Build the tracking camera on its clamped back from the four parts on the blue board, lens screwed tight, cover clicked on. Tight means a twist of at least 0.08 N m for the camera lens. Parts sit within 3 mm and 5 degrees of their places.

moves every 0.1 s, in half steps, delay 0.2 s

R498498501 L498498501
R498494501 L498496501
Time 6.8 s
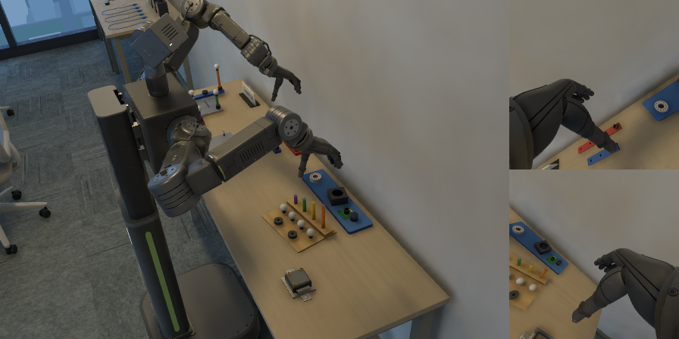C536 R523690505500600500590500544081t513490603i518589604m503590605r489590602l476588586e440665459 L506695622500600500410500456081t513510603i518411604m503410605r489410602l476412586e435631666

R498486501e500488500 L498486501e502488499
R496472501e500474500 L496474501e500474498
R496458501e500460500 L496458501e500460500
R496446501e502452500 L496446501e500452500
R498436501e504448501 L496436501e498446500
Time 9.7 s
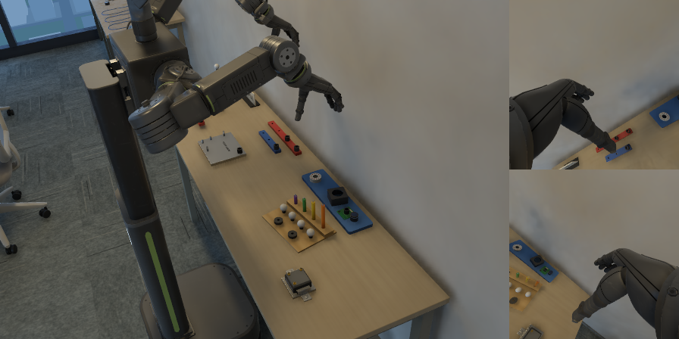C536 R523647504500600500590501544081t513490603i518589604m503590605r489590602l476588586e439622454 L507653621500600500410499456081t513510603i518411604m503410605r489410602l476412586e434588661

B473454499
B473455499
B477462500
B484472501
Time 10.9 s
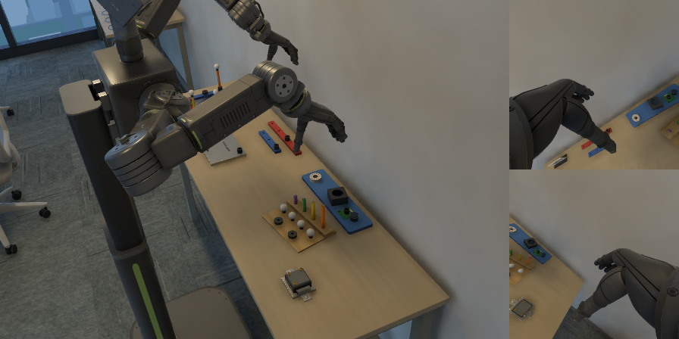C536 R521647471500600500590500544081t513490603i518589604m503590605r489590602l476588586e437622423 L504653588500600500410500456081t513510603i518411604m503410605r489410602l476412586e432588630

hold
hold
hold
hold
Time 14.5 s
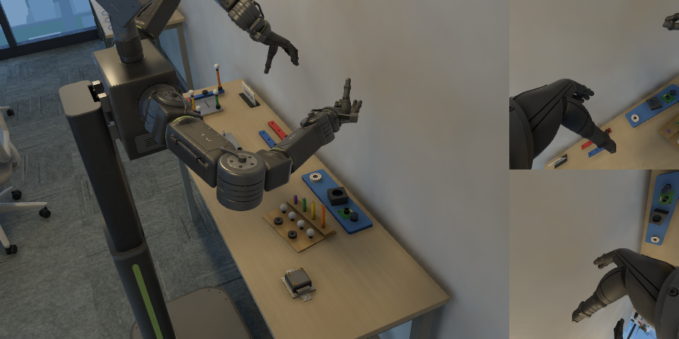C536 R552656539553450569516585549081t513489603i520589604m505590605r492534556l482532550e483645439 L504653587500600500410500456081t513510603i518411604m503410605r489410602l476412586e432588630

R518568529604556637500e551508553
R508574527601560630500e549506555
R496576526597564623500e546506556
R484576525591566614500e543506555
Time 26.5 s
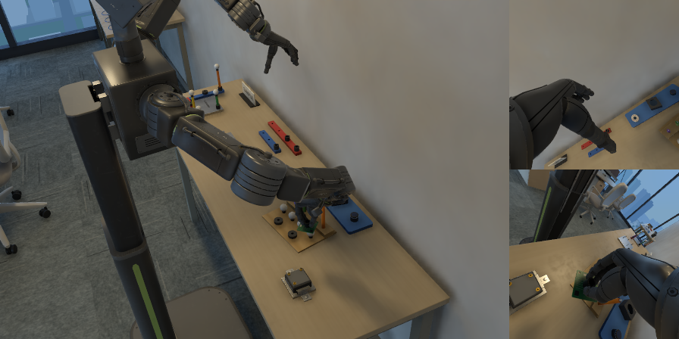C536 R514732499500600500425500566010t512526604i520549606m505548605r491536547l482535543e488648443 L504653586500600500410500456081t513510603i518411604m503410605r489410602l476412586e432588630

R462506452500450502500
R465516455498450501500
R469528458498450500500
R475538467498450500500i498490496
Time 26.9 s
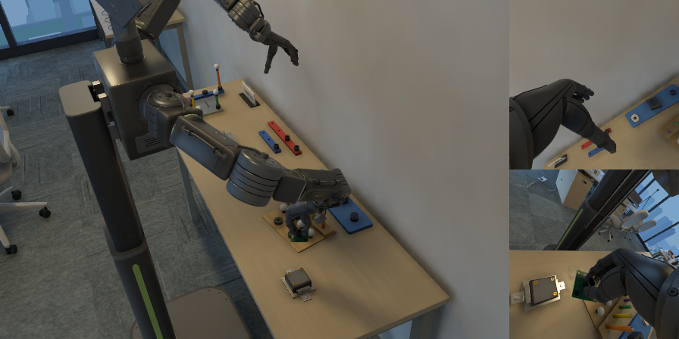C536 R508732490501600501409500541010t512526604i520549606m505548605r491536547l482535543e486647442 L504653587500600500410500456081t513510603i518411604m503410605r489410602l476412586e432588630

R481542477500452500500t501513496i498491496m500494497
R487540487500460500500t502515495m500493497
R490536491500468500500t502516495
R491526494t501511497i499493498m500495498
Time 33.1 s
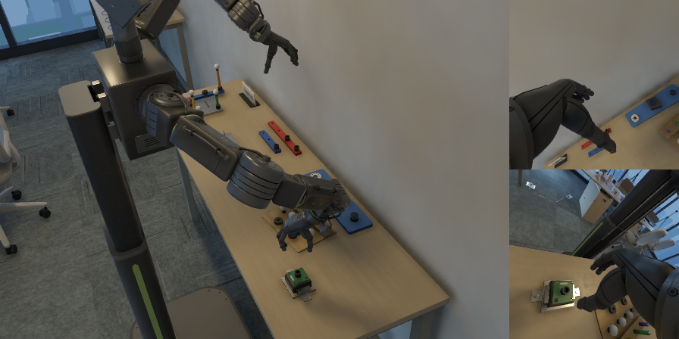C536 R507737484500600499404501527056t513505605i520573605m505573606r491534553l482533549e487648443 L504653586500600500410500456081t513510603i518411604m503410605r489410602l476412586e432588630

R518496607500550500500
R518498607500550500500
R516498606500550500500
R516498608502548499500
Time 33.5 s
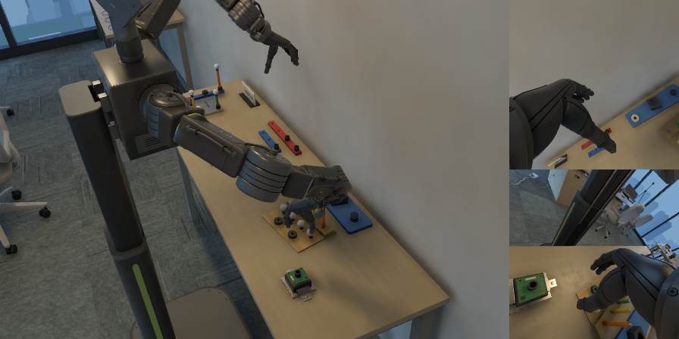C536 R511735503499600499417500556056t513505605i520573605m505574606r491534555l482533550e492649448 L504653587500600500410500456081t513510603i518411604m503410605r489410602l476412586e432588630

R518498609502548499500
R518500609502548499500
R518500609500550498500e532506548
R518500609500550498500e533502553
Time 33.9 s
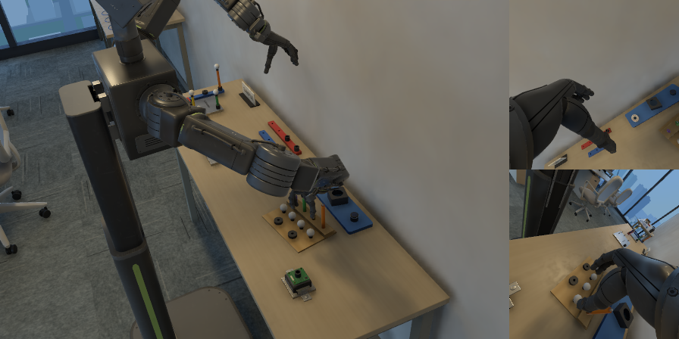C536 R514734521499600499436500577056t513505605i520573605m505574606r491534555l482533550e497651454 L504653586500600500410500456081t513510603i518411604m503410605r489410602l476412586e432588630

R518498609500550498500e534498557
R516498606502548499500e533498561
R518498607502548499500
R518498607502548499500
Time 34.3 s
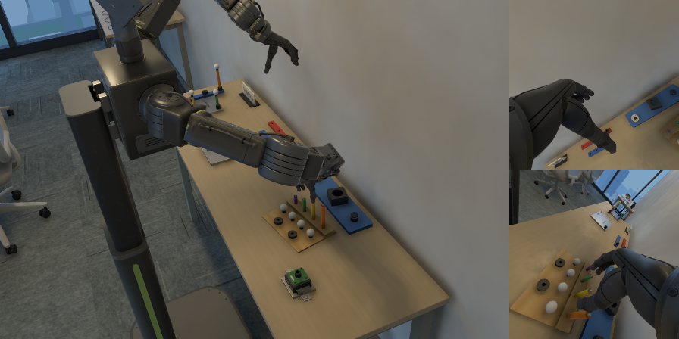C536 R517735537499600499458501591056t513505605i520573605m505574606r491534555l482533550e501651461 L504653587500600500410500456081t513510603i518411604m503410605r489410602l476412586e432588630

R518498609500548498500
R518500609500550498500
R518500609500550498500e530466610
R518498609501548496500e524466618
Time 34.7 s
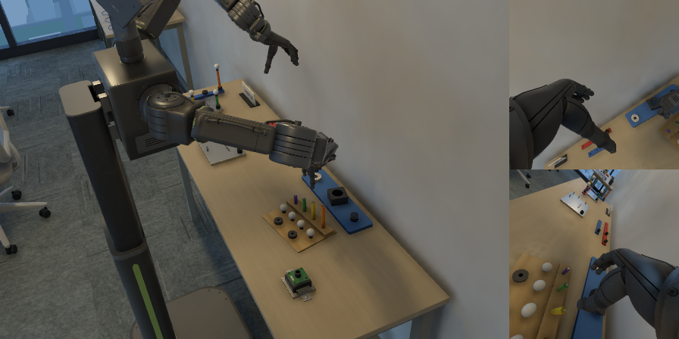C536 R521735555499600499485501599056t513505605i520573605m505574606r491534555l482533550e507649473 L504653586500600500410500456081t513510603i518411604m503410605r489410602l476412586e432588630

R516498608500548498500e513494602
R515498610500548498500e504526587
R518502609500550498500
R519514603503550497500
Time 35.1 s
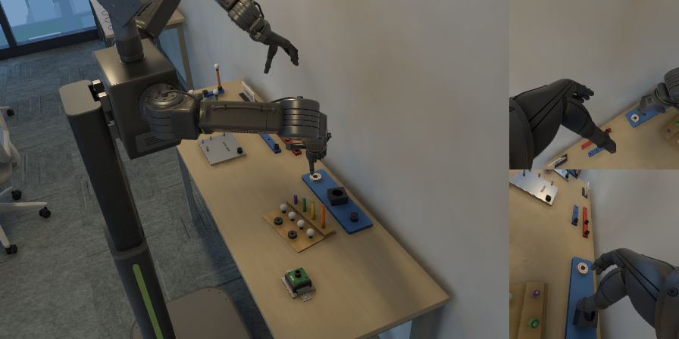C536 R524735574498600499514501599056t513505605i520573605m505574606r491534555l482533550e511644491 L504653587500600500410500456081t513510603i518411604m503410605r489410602l476412586e432588630

R517534592503550497500
R513558575501550496500
R508576555501550496500
R505580538501550496500
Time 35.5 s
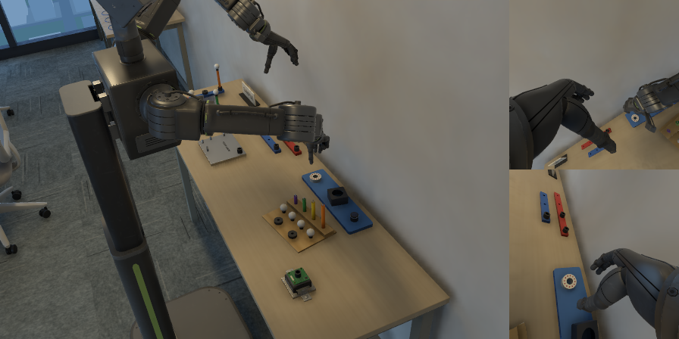C536 R528740592498600500544501590056t513505605i520573605m505574606r491534555l482533550e509658507 L504653587500600500410500456081t513510603i518411604m503410605r489410602l476412586e432588630

R502574527501548496500
R502558519500540498500
R501544515500532498500
R500526508500520498500
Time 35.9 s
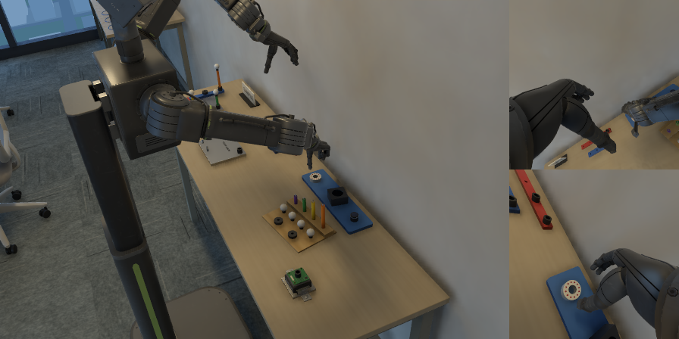C536 R529752598499600500567501574056t513505605i520573605m505574606r491534555l482533550e503671515 L504653587500600500410500456081t513510603i518411604m503410605r489410602l476412586e432588630

hold
R498504500
hold
hold
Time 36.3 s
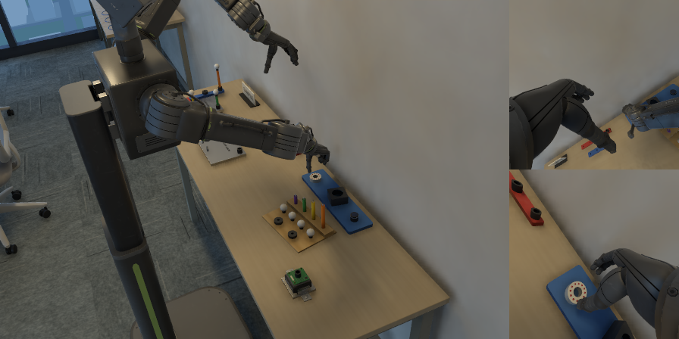C536 R529755599499600500573500568056t513505605i520573605m505574606r491534555l482533550e501674518 L504653587500600500410500456081t513510603i518411604m503410605r489410602l476412586e432588630

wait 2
R493516494
R490534491e488514509
R490548491
R493548494
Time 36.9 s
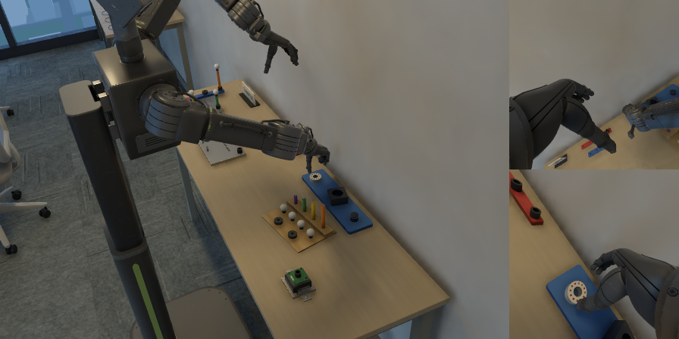C536 R529756599500600500573500568056t513505605i520573605m505574606r491534555l482533550e500675518 L504653587500600500410500456081t513510603i518411604m503410605r489410602l476412586e432588630

R495540497
R497532497
R496518499
hold
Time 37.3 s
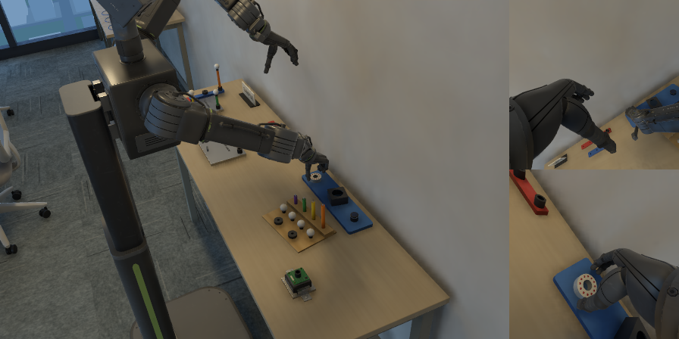C536 R528765598499600500573500568056t513505605i520573605m505574606r491534555l482533550e496679521 L504653587500600500410500456081t513510603i518411604m503410605r489410602l476412586e432588630

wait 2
Rt500501500i500497500m500497500
Rt500503500i500495500m500495500
hold
Rt500503500i500495500m500495500
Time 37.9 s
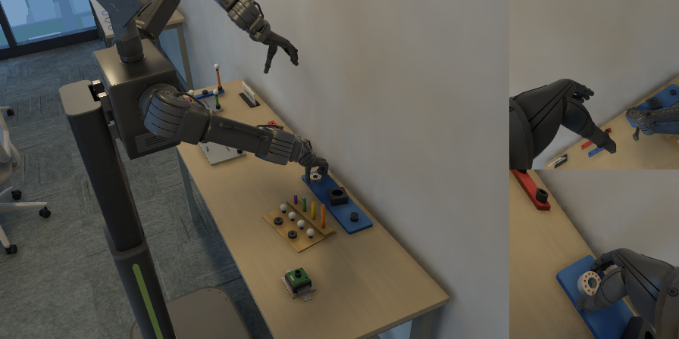C536 R528767598500600500573500568056t513505605i520573605m505573606r491534555l482533550e496680521 L504653587500600500410500456081t513510603i518411604m503410605r489410602l476412586e432588630

Rt500503500i500495500m500495500
Rt500503500i500495500m500495500
Rt500503500i500495500m500494500
Rt500504500i500495500m500494500
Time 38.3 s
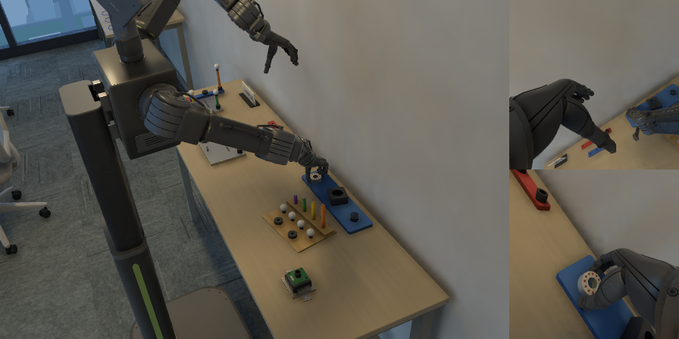C536 R528767598500600500573500568046t513508605i520566605m505567606r491534555l482533550e496680521 L504653587500600500410500456081t513510603i518411604m503410605r489410602l476412586e432588630

Ri500495500m500494500
Rt500504500i500495500m500494500
R498498500t500500499i500497500m500499500
Rt500507499i499498499m500497498
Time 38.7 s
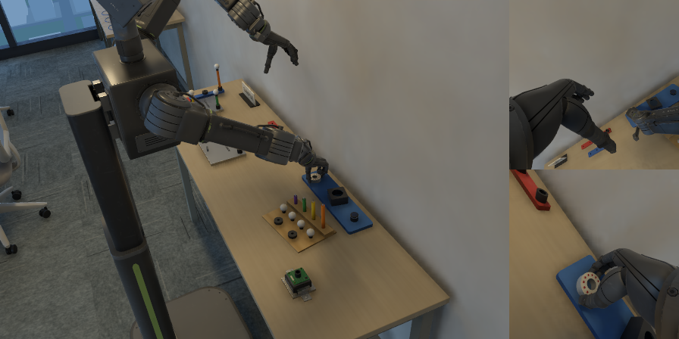C536 R528767598500600500573500568037t513511605i520561605m505561606r491534555l482533550e496680521 L504653587500600500410500456081t513510603i518411604m503410605r489410602l476412586e432588630

Rt500514498i499495499m500495498r500500498l501500498
Rt501519497i499493498m500492497
R499496498r500500498
R499486498t501518497i499491498m500490497r500500498l501500498
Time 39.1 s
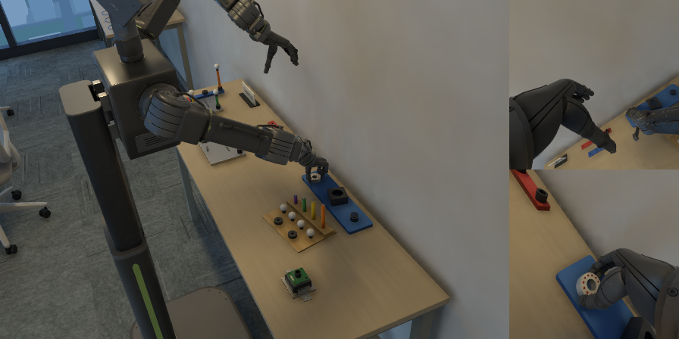C536 R528767598500600500573500568035t513512604i520559605m505559605r491534555l482533550e496680521 L504653587500600500410500456081t513510603i518411604m503410605r489410602l476412586e432588630

R499474498r500500498
R498454500r500500498l501500498
R498436500
R498412500500494500500r500500498l500500498e539444474
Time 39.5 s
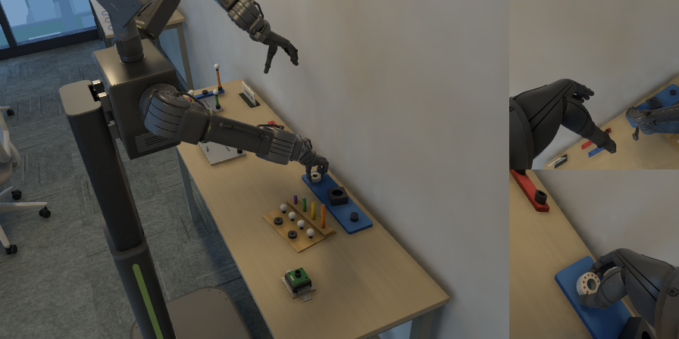C536 R528765598500600500573500568034t513513604i520559605m505559605r491534552l483533547e497679520 L504653587500600500410500456081t513510603i518411604m503410605r489410602l476412586e432588630

R496394499500488500500
R497378495500480500500
R495374485498472500500r500501498l500501499
R489394452498468501500
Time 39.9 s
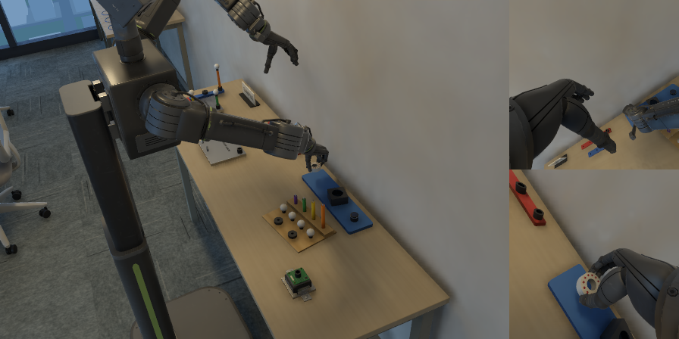C536 R528752598500600500572500570034t513512604i520559605m505559605r492534550l483533545e502672516 L504653587500600500410500456081t513510603i518411604m503410605r489410602l476412586e432588630

R483424416500466502500e529432400
R477458386500466502500e518446379
R473480368500466502500r500501499l500501499e506456376
R473494362500466502500e495462373
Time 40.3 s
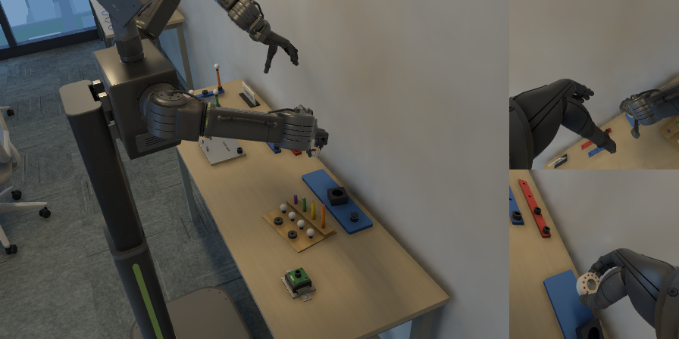C536 R527734592500600500559500581034t513512604i520559605m505559605r492535549l482534544e509659504 L504653587500600500410500456081t513510603i518411604m503410605r489410602l476412586e432588630

R471498362500466502500e486460382
R470500364500466502500
R470500364500466502500
R471500362500466502500e466456400
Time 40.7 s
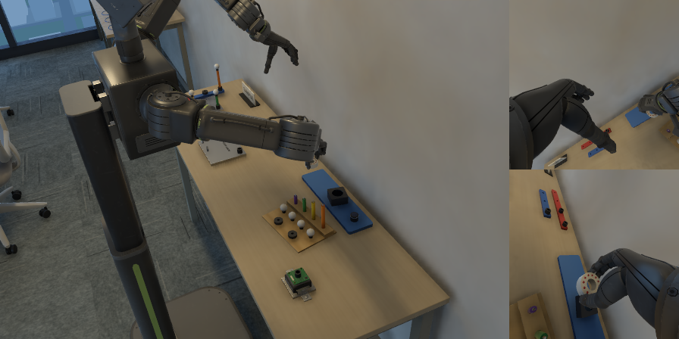C536 R523731569501600500542500591034t513512604i520559605m505559605r492536548l482535543e509652482 L504653586500600500410500456081t513510603i518411604m503410605r489410602l476412586e432588630

R473500362500466502500e456462397
R473500362500466502500e444480397
R472500364500466502500e430498393
R470500366500466500500e418510395
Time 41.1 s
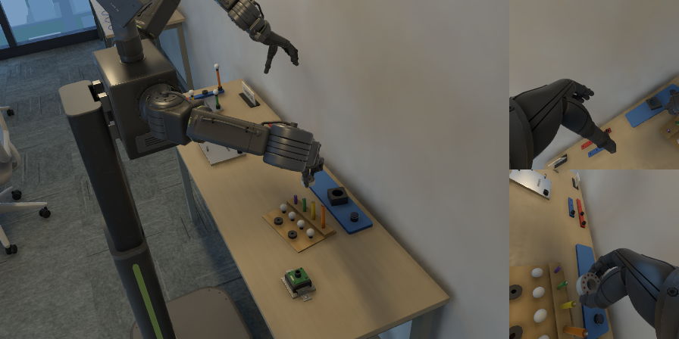C536 R518731543500600500520500598034t513512604i520559605m505559605r492536548l482535543e500644458 L504653587500600500410500456081t513510603i518411604m503410605r489410602l476412586e432588630

R470500366500464500500e414512404
R470498364500464500500
R473498362500464502500
R473498362500466502500
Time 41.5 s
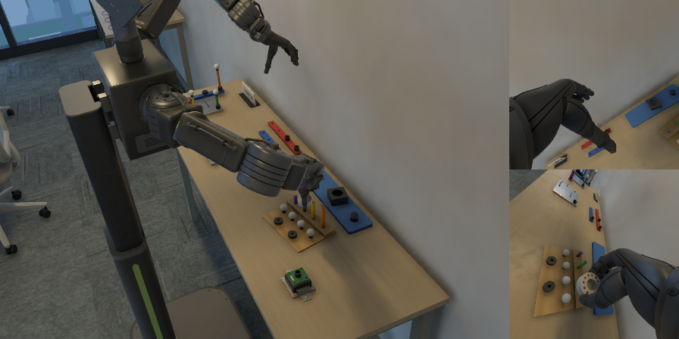C536 R514732520500600500500500600034t513512604i520559605m505559605r492536548l482535543e486645441 L504653586500600500410500456081t513510603i518411604m503410605r489410602l476412586e432588630

R474502365500466500500
R473514368500466500500
R475534377500466500500
R481562405500466502500
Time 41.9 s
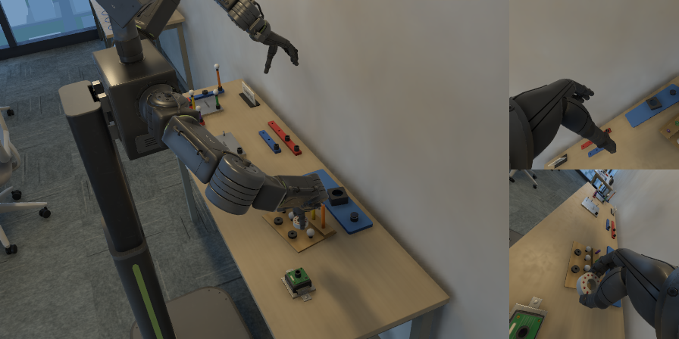C536 R510731500500600500483500598034t513512604i520559605m505559605r492536548l482535543e476644433 L504653586500600500410500456081t513510603i518411604m503410605r489410602l476412586e432588630

R488586436498468501500
R494592464498472500500
R494584480498478500500
R494564488498486500500
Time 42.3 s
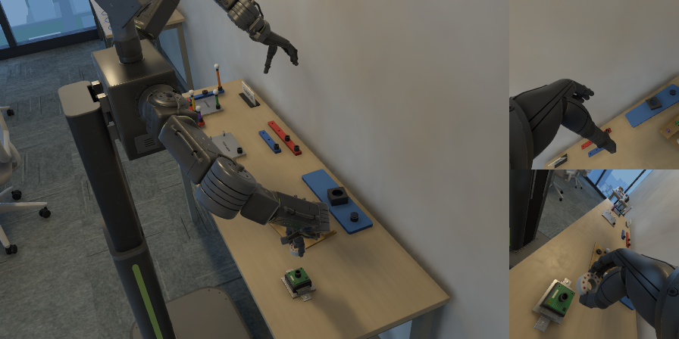C536 R507740482499600501463499593034t513512604i520559605m505559605r492536548l482535543e475645433 L504653586500600500410500456081t513510603i518411604m503410605r489410602l476412586e432588630

R494546492
R495526495 L494498501
hold
hold
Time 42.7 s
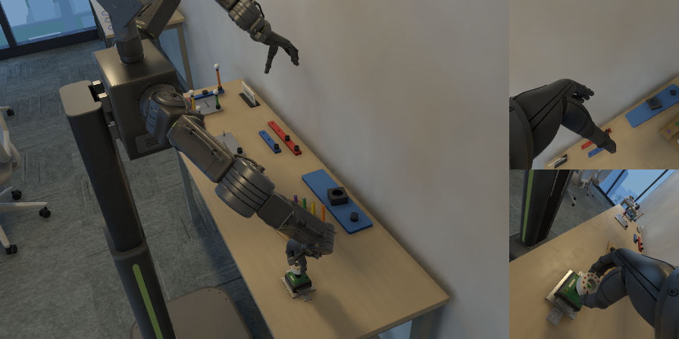C536 R506753480499600500454500589034t513512604i520559605m505559605r492536548l482535543e482650438 L504653587500600500410500456081t513510603i518411604m503410605r489410602l476412586e432588630

Rt502518497r500501499
hold
hold
hold
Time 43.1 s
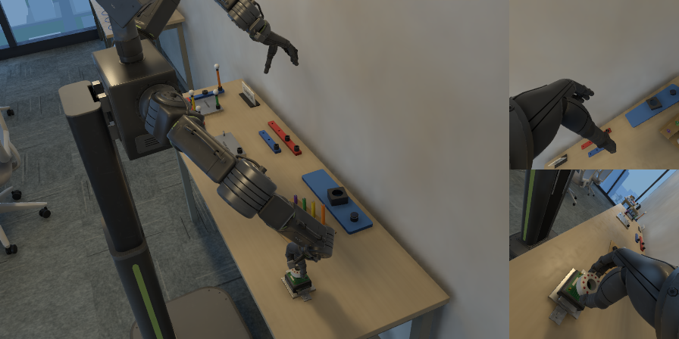C536 R506755479499600500454500589034t513512604i520559605m505559605r492536548l482535543e482651439 L504653587500600500410500456081t513510603i518411604m503410605r489410602l476412586e432588630

Rm499492498l501499501
hold
hold
Rl501499501
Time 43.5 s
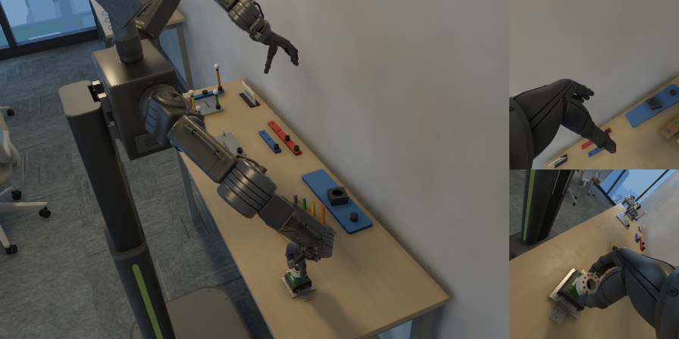C536 R506755479499600500454500589034t514512605i520559605m505559605r492536547l482534543e482651439 L504653587500600500410500456081t513510603i518411604m503410605r489410602l476412586e432588630

hold
Rl501499501
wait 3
R498500501500498500500
R497502503500494500500
R497504505502490500500
R496504507502486500500
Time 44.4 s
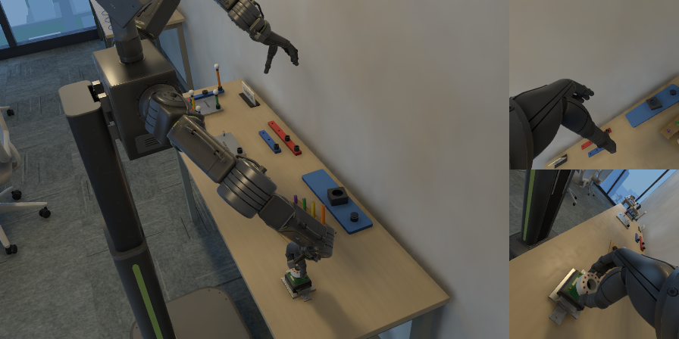C536 R506755479499600500454500589034t514512605i520559605m504559606r492536547l483533545e482651439 L504653587500600500410500456081t513510603i518411604m503410605r489410602l476412586e432588630

R497504505502488500500
R497504503
hold
R498504501
